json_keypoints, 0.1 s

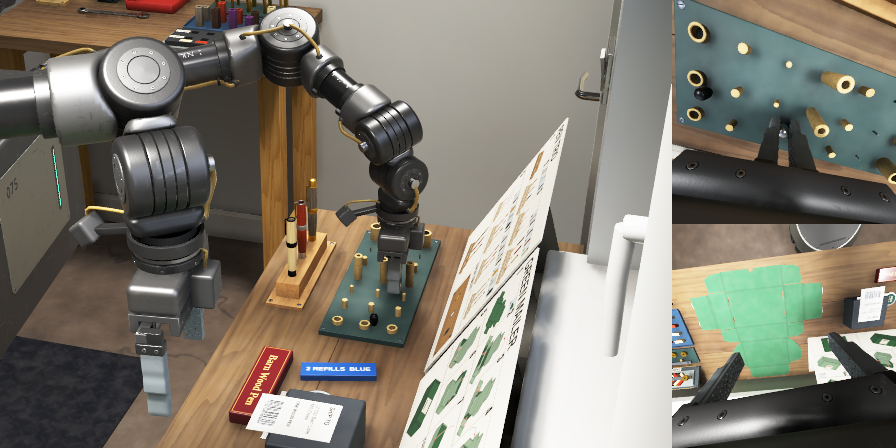R 458 -425 383, 0 0 -100, 0 100 0, 110. L 611 288 31, 0 0 -100, 3 100 0, 12. Base. Camera 726 -1231 1022, -12 86 -50, 99 14 1
{"right": {"points": [457.9, -424.6, 502.7, 458.1, -489.9, 382.9, 458.2, -359.9, 382.6]}, "left": {"points": [611.1, 288.4, 150.6, 611.9, 304.5, 30.6, 610.8, 272.3, 30.6]}, "base": [0.0, 0.0, 0.000]}

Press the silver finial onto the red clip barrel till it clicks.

{"right": {"points": [457.6, -424.6, 502.9, 457.8, -489.9, 383.0, 457.9, -359.9, 382.7]}, "left": {"points": [610.9, 288.7, 178.8, 611.5, 298.7, 58.8, 610.8, 278.7, 58.8]}, "base": [-0.1, 0.0, 0.000]}
